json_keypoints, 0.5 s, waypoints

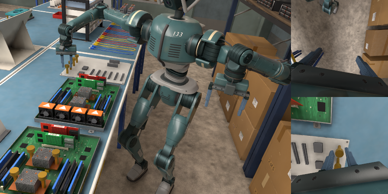R 298 -526 53, 0 0 -100, 75 -66 0, 34. L 351 408 219, 0 0 -100, -26 97 0, 110. Base. Camera 1182 567 679, -74 -44 -50, -57 81 12
{"right": {"points": [297.5, -526.2, 173.3, 277.4, -508.5, 53.3, 318.0, -544.0, 53.3]}, "left": {"points": [351.1, 408.4, 338.6, 334.0, 470.8, 218.5, 367.7, 345.3, 218.8]}, "base": [0.0, 0.0, 0.000]}

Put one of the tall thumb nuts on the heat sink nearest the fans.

{"right": {"points": [297.5, -526.3, 177.5, 290.1, -519.6, 57.4, 305.6, -533.1, 57.5]}, "left": {"points": [351.1, 408.3, 338.5, 334.0, 470.7, 218.3, 367.6, 345.2, 218.6]}}
